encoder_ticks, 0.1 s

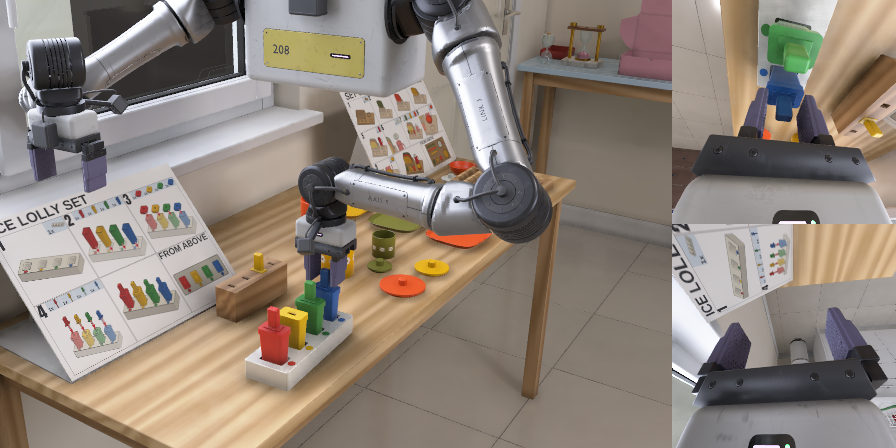R joints 52 32 -47 105 62 -115 54, 512 -188 336, 0 0 -100, 0 100 0, 94. L joints 41 36 -97 130 36 -89 -84, 227 107 120, 0 0 -100, -1 -100 0, 38. Torso joints 418. Base. Camera 1361 731 747, -82 -44 -38, -48 88 1
2645,2416,1514,3242,2758,737,2665,94,2512,2463,943,3528,2458,1031,1091,38,418,0,0,2048

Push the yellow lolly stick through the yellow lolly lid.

2644,2417,1514,3242,2757,738,2664,94,2524,2446,969,3574,2489,971,1115,38,419,0,0,2048
